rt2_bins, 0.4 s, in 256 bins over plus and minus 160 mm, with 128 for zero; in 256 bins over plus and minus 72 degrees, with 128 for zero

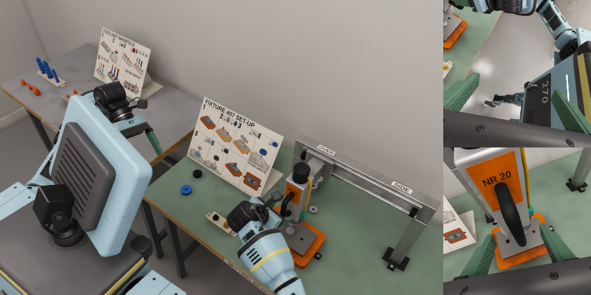R 509 -322 272, 75 -22 -62, -28 -96 1, 67. L 327 45 484, -25 -73 -63, -93 0 36, 110. Base. Camera -133 -566 1248, 57 41 -71, 56 -83 -3

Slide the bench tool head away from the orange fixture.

0 145 123 115 128 128 128 107 128 128 128 128 128 128 0 128 128 128
